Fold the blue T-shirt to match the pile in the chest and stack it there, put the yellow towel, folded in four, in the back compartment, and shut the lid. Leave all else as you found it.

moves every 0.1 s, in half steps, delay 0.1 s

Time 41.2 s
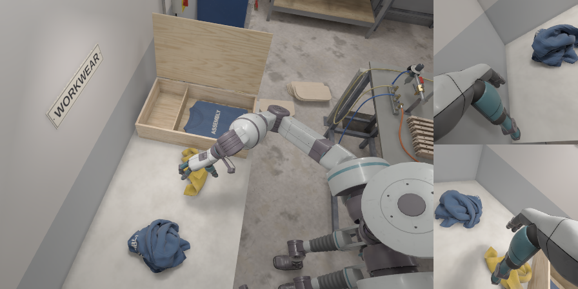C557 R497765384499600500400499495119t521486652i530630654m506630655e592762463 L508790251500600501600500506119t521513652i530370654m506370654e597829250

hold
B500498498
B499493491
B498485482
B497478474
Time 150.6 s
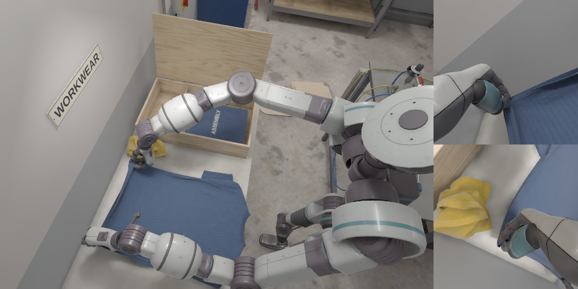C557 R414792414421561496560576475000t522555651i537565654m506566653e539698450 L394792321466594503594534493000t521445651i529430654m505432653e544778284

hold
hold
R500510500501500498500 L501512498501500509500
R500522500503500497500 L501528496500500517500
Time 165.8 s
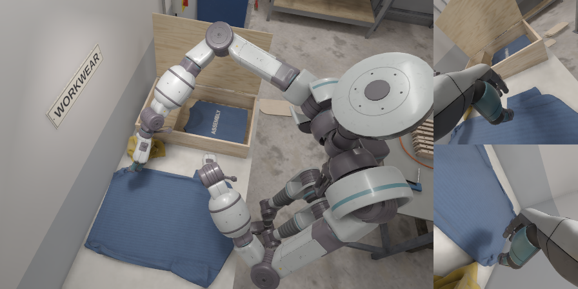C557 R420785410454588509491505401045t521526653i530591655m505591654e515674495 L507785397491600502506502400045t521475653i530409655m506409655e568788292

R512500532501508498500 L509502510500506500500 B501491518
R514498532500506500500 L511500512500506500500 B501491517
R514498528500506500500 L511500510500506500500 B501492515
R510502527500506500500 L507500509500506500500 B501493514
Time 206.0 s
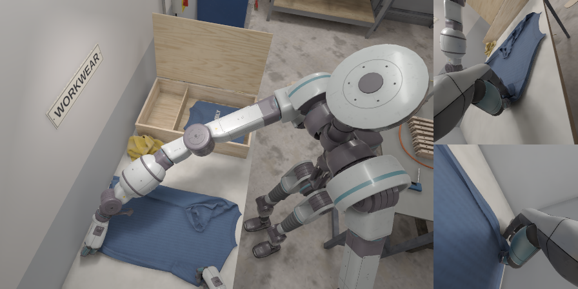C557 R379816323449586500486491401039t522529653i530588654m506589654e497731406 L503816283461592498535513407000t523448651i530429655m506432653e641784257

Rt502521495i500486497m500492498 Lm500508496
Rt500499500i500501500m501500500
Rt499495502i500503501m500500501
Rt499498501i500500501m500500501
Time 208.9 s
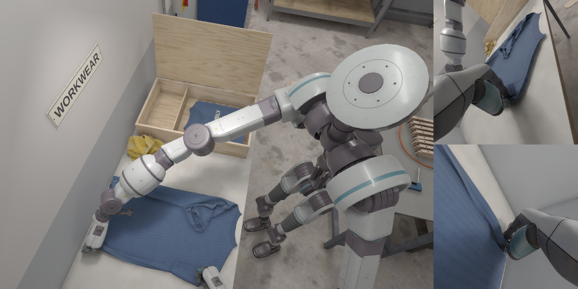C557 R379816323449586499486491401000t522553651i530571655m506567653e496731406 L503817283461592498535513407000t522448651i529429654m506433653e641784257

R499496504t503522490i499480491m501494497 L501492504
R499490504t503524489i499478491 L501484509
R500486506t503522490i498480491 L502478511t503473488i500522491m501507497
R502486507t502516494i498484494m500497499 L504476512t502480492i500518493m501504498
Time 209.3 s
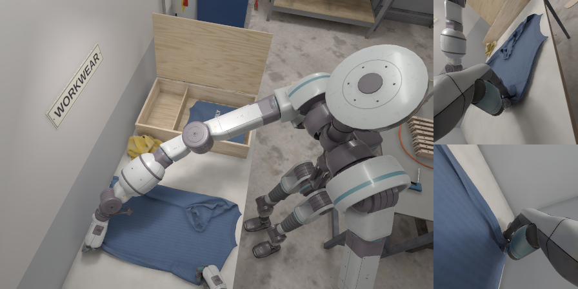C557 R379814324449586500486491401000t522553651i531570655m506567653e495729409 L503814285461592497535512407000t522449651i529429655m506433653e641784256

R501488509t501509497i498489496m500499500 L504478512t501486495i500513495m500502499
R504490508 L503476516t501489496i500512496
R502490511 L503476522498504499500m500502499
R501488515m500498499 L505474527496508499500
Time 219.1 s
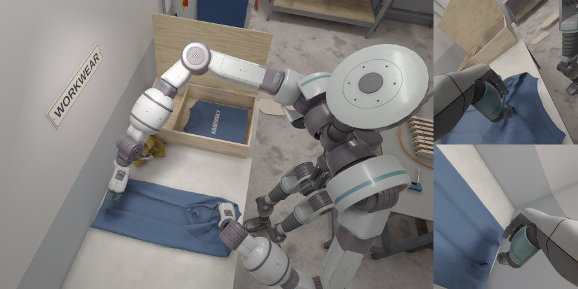C557 R403787375460591508483501401042t522527654i530589655m506589655e491678467 L523802346482598503506504400035t521470654i530414655m506414654e621791267

hold
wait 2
L500504500501500498500
L499510502499502496500
L501512503499504496500
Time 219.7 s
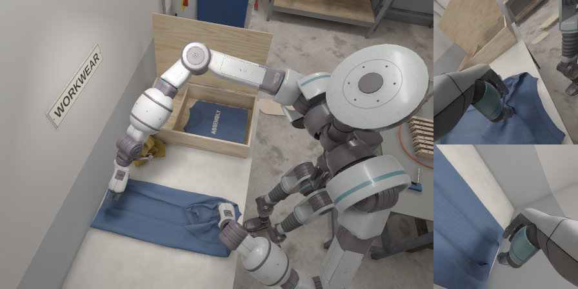C557 R403787375460591508483501401042t522527654i530589655m506589655e491678468 L523803346483599503505504400035t521470654i530414655m506414654e621791268

L499512502501504496500
L500512500501502496500
L500510500501502496500
R500500500 L502510501501504496500t500499500i500501500
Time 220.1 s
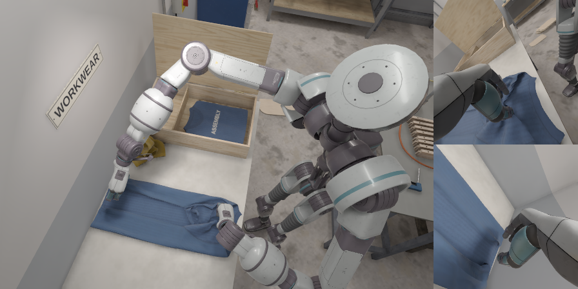C557 R403787375460591508483501401042t522527654i530589655m506589655e491678468 L523806346486599504503504400035t521470654i530414655m506414654e620791268

L499512502499504496500
L499512502499502496500
L499512502501502496500
L500512500502504494500e497506509
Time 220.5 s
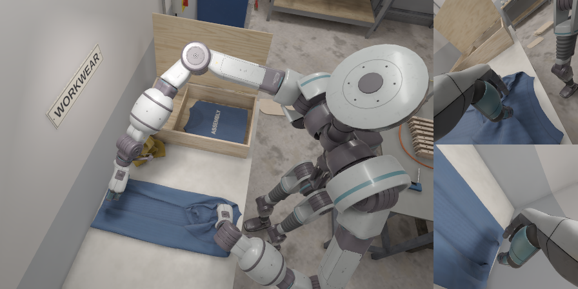C557 R403787375460591508483501401042t522527654i530589655m506589655e491678468 L523808347489599505501505400034t521469654i530415655m506414654e619792268

L500512500e493504508
L499510502499502496500e494502504
L499510502499504496500
L500510500
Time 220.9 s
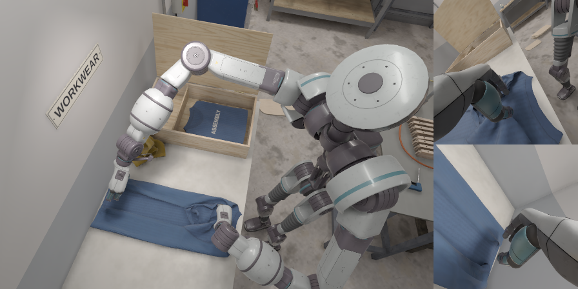C557 R403787375460591508483501401042t522527654i530589655m506589655e491678468 L524811347493600505498505400034t521469654i530415655m506414654e617792270

L500512500
L500512500
L500512500
L500512500
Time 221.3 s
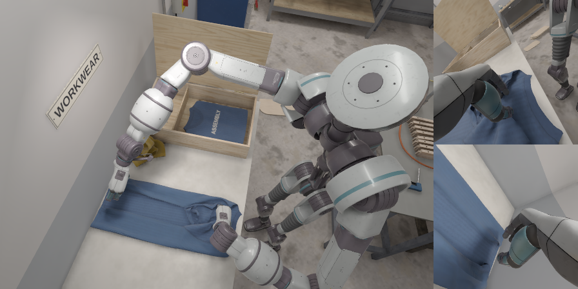C557 R403787375460591508483501401042t522527654i530589655m506589655e491678468 L524813347493600505498505400034t521469654i530415655m506414654e618792270

L500512500
L500512500
L500512500
L500512500
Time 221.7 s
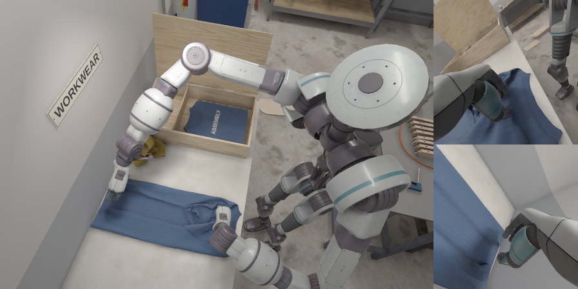C557 R403787375460591508483501401042t522527654i530589655m506589655e491678468 L524816347493600505498505400034t521469654i530415655m506414654e619793270

L500510500
L502512501
L500500500
Lt500501500
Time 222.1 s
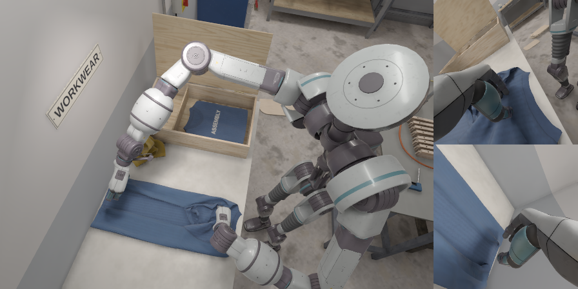C557 R403787375460591508483501401042t522527654i530589655m506589655e491678468 L524816347493600504498504400034t521469653i530415655m506414654e619793270

Lt501501500
hold
hold
hold
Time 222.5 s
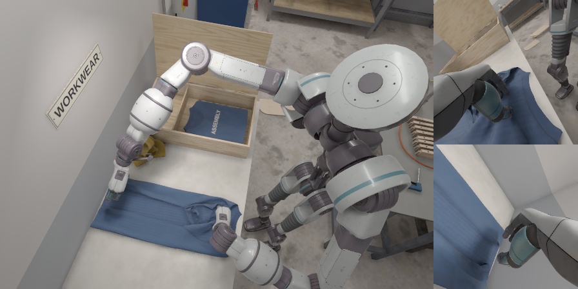C557 R403787375460591508483501401042t522527654i530589655m506589655e491678468 L524816347493600505498505400034t521469653i530415655m506414654e619793270

hold
L503502499
L504502499
L506502500
L509502499
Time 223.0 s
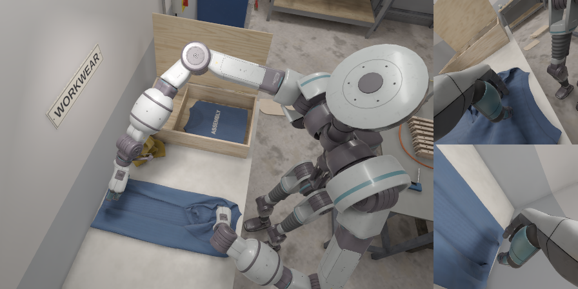C557 R403787375460591508483501401042t522527654i530589655m506589655e491678468 L524817347493600505498505400034t521469653i530415655m506414654e620793270

L514502496
L521502495
L523502495
L523502495t502501500
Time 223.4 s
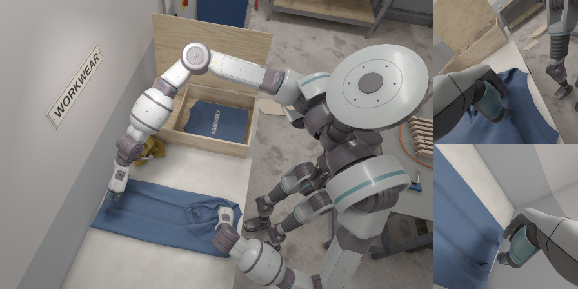C557 R403787375460591508483501401042t522527654i530589655m506589655e491678468 L527817346493600505498505400034t520469653i530415655m506414654e623792268

L525504496
L525504496
L525502496t503501500
L523502495
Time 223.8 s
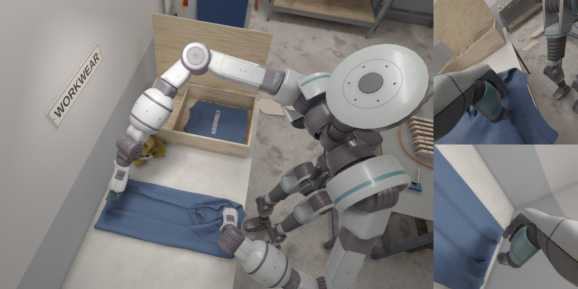C557 R403787375460591508483501401042t522527654i530589655m506589655e491678468 L532817345493600505498505400034t520469653i530415655m506414654e628791266

L523504493
L525504494
L525502496
L525504496t501500500i500501500
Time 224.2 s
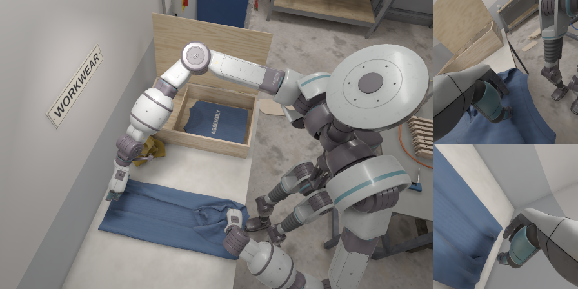C557 R403787375460591508483501401042t522527654i530589655m506589655e491678468 L537817344493600505498505400034t521469653i530415655m506414654e633790264

L523504495t501495499i500504499m500502499
L523502495t501491499i500506499m500503499
L525502496i500506499
L523504495m500502500
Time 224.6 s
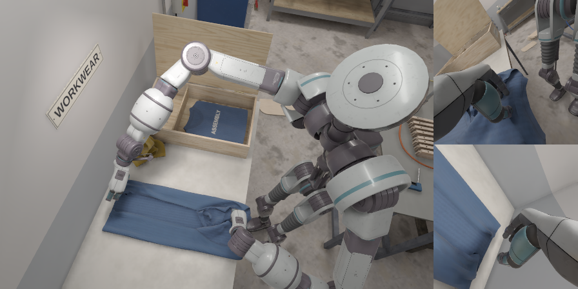C557 R403787375460591508483501401042t522527654i530589655m506589655e491678468 L542817343493600505498505400025t521463652i530419654m506416654e638789262

L514502496t501500500i500501500m500502500
L509502499t501502501
L506502500t501503501
L504502499t501503501i500499501m500500501
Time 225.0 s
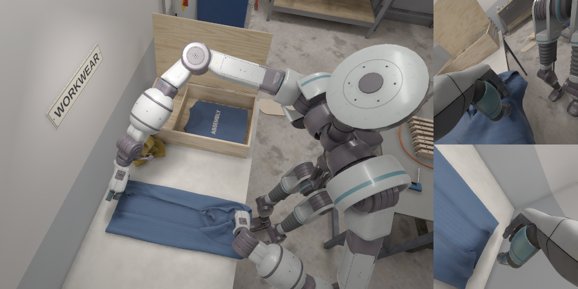C557 R403787375460591508483501401042t522527654i530589655m506589655e491678468 L545817343493600505498505400021t521461652i530421654m506419653e640788262

Lt501503501
hold
Lm500501500
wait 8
L498488499
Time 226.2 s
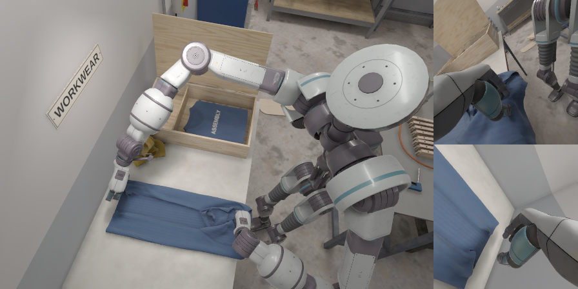C557 R403787375460591508483501401042t522527654i530589655m506589655e491678468 L545817343493600505498505400022t521462652i530420655m506419654e640788261

L496476501503500499500
L490468499
L487470495500498500500t500504500i500496500m500497500
L479472493500486500500t500505500i500495500m500496500
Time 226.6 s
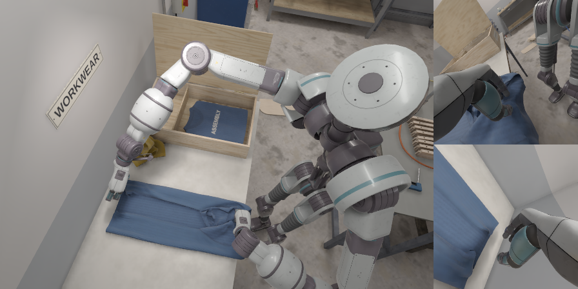C557 R403787375460591508483501401042t522527654i530589655m506589655e491678468 L544812343493600506498506400024t522464653i530420655m506419654e637787260

L472474488502474501500t500502500i500498500m500498500
L469478485502468501500t500503500i500498500m500498500
L466480482502466501500e511508512
L464480483504466501500i500498500
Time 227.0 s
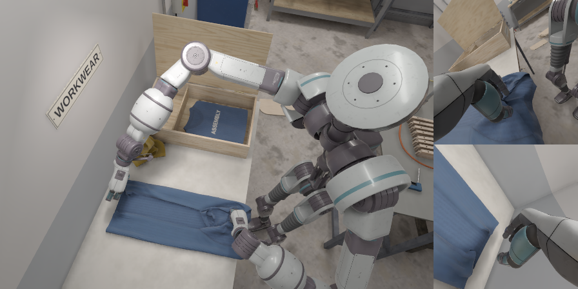C557 R403787375460591508483501401042t522527654i530589655m506589655e491678468 L538807340493600505517507402032t521468653i530416655m506416654e638788262

L464478483502466501500m500499500
L464480483502466501500
L464480483502466501500m500499500
L464480483501466503500
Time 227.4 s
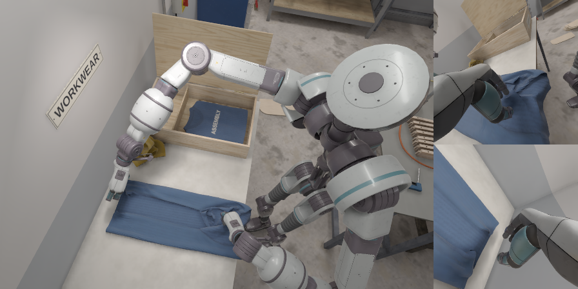C557 R403787375460591508483501401042t522527654i530589655m506589655e491678468 L530802336491599506541509409035t521470653i530414655m506414654e638790264

L465478484501466503500
L465478484502466501500e494518523
L464480483502466501500i500499500
L464480483501466503500
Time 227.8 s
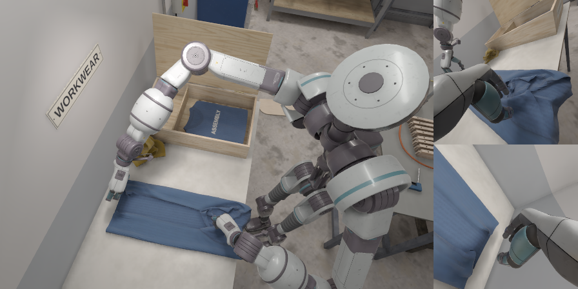C557 R403787375460591508483501401042t522527654i530589655m506589655e491678468 L523797332490599505563510423035t521470653i530414655m506414654e636793268

L462478482501466503500
L464480483499466502500
L464480483500466500500t500501500m500499500
L464478483502466501500
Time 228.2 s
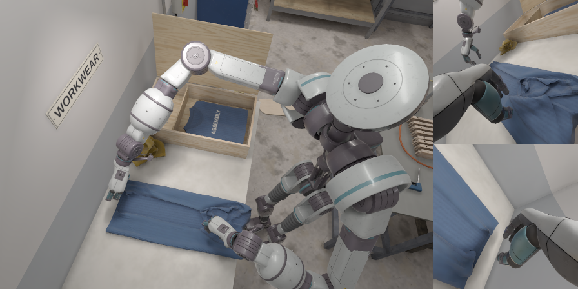C557 R403787375460591508483501401042t522527654i530589655m506589655e491678468 L515793328488599504580512441036t521470653i530414655m506414654e632796273

L464478483501466503500e475518536
L464480483499466502500
L464480483500466500500
L464480483502466501500
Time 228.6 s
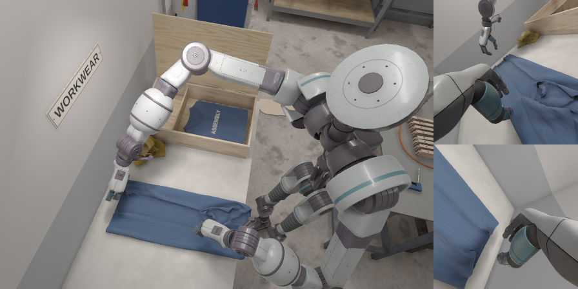C557 R403787375460591508483501401042t522527654i530589655m506589655e491678467 L508789325488599503591513461037t521471653i530414655m506413654e628799279

L464478483501466503500
L464478483499466502500
L463478485500466500500
L463480485500468500500
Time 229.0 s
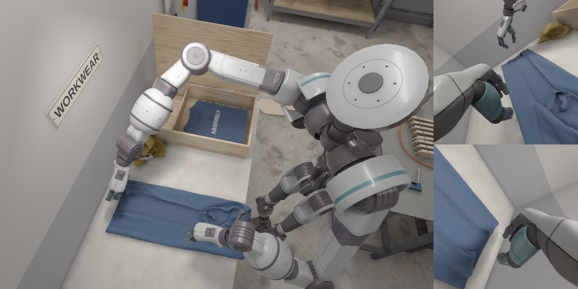C557 R403787375460591508483501401042t522527654i530589655m506589655e491678467 L499784320487599501598513489037t521471653i530414655m506413654e617802287

L465482484499470502500
L478488490499480502500
hold
hold
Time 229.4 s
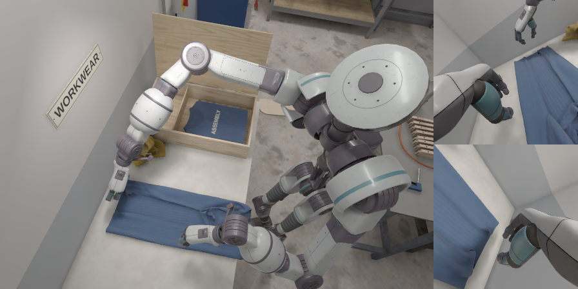C557 R403787375460591508483501401042t522527654i530589655m506589655e491678467 L493781318487599500599513507037t521471653i530414655m506413654e611802291

hold
B500502497
B498506489
B496512476
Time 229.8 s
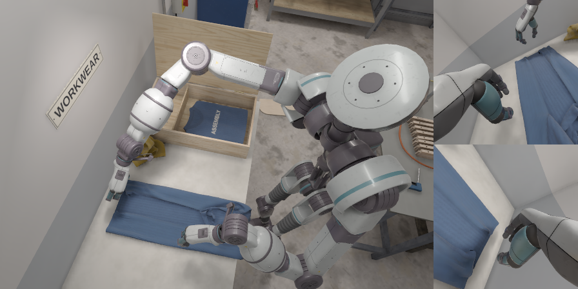C557 R403787376460591508482501402042t522527654i530589655m506589655e493678468 L493781318486599499599514506037t521471653i530414655m506413654e611802290

B495519463
B494526453
B492530445
B492533438
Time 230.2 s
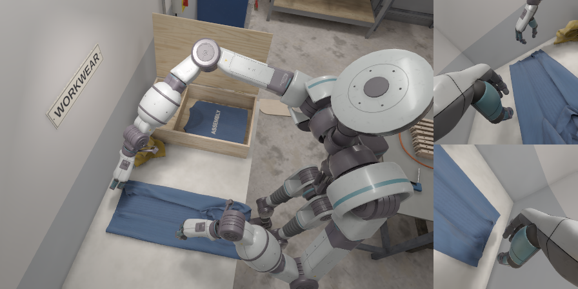C557 R408787394461591512471501404042t522527654i530589655m506589655e510678476 L490780326486599501599514494037t521471653i530414655m506413654e603802284

B492535434
B492536434
B492534436
B492532441
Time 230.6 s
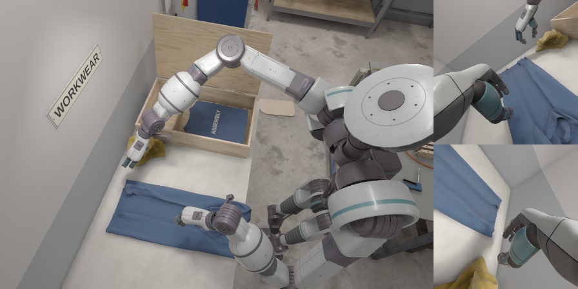C557 R420787422465591520453501412042t522527654i530589655m506589655e536678483 L489781339487599504596514475037t521471653i530414655m506413654e591802276

B493528448
B494523457
B496517467
B497510480
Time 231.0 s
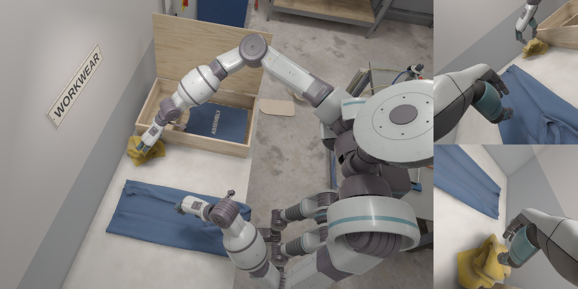C557 R434787440468591525441501420042t522527654i530589655m506589655e555678484 L489780349487599506591514462037t521471653i530414655m506413654e581802272

hold
hold
hold
hold
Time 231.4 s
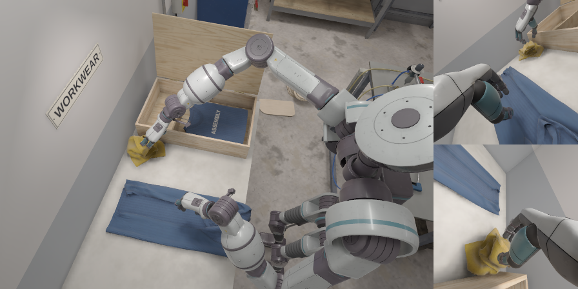C557 R436787444468591525439501421042t522527654i530589655m506589655e557678484 L489781351488599506590514459037t521471653i530414655m506413654e581802272

hold
L495500496
L470500490500498500500
L441498482
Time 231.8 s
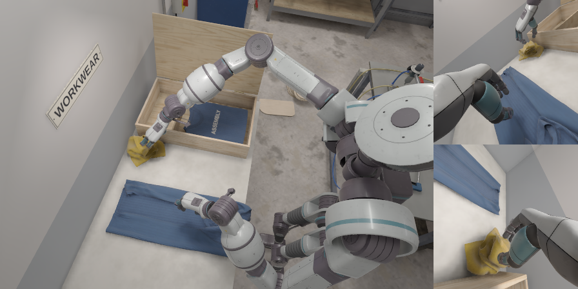C557 R436787443468591525439501421042t522527654i530589655m506589655e557678484 L488781351488599506590514460037t521471653i530414655m506413654e581802272

L425500478500496500500
L424500476500496500500
L424500476500496500500
L424498474499496502500
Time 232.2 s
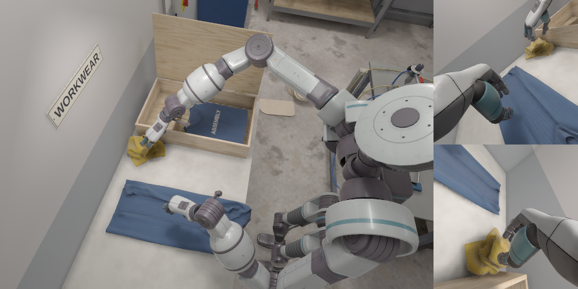C557 R436788444469591525439501421042t522527654i530589655m506589655e557678484 L472780346488599506591513462037t521471653i530414655m506413654e571798272

L428500475499496502500
L428498477501496503500
L426498476501496503500
L426500476499496502500
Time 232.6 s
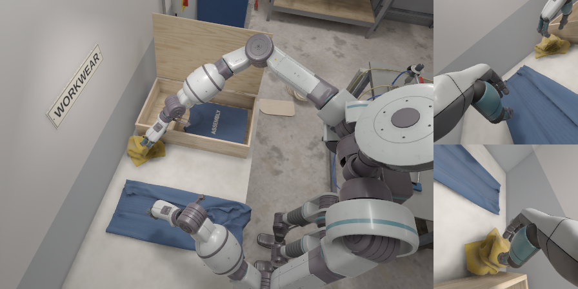C557 R436787444468591525439501421042t522527654i530589655m506589655e557678484 L457780341488599505592514464037t521471653i530414655m506413654e563793272

L425502478499496502500
L424504482499496502500
L422512488500494500500
L419518495
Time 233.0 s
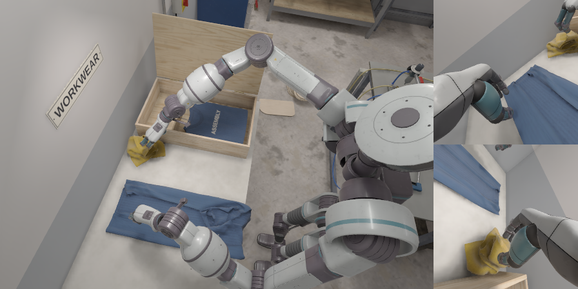C557 R436787444468591526439501421042t522527654i530589655m506589655e557678484 L440781337488599505593513467037t521471653i530414655m506413654e554788274

L420526500501496503500
L419528502501494503500
L419530502499494502500
L418528503499494504500
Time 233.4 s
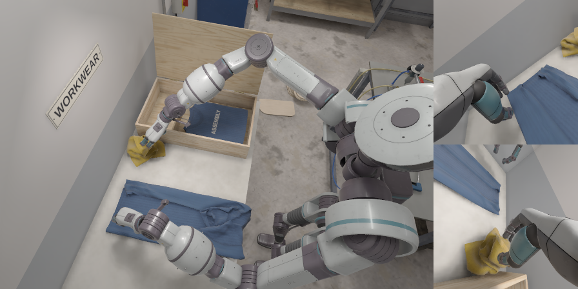C557 R436787444468591525439501421042t522527654i530589655m506589655e557678484 L425786337488599505594513470037t521471653i530413655m506413654e548785278

L418530503499494504500
L423528503
L451518502501498503500
hold
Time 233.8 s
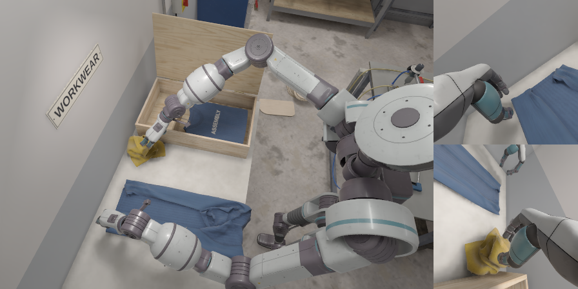C557 R436787444468591525439501421042t522527654i530589655m506589655e557678484 L406792337488599504595513473037t521471653i530413655m506413654e538777286

hold
hold
L500498500
hold
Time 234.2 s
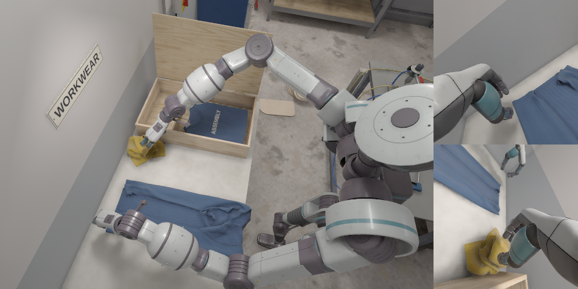C557 R436787443468591525439501421042t522527654i530589655m506589655e557678484 L406792337487599504595514473037t521471653i530413655m506413654e538777286

hold
L497502501
hold
hold
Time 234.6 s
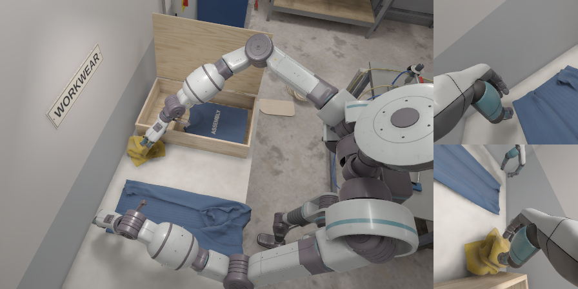C557 R436787444468591525439501421042t522527654i530589655m506589655e557678484 L405793338487599504595514473037t521471653i530413655m506413654e538777286

hold
hold
R499500497
R497498490497500501500
R490494473492498504500
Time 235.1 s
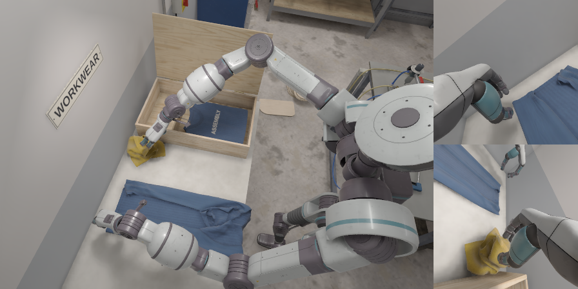C557 R435787443468591525439501421042t522527654i530589655m506589655e557678484 L405793338487599504595514473037t521471653i530413655m506413654e538777286

R483490456487498508500e495512496
R477484439483498511500
R472476422480498516500
R468472410474500519500e490528492
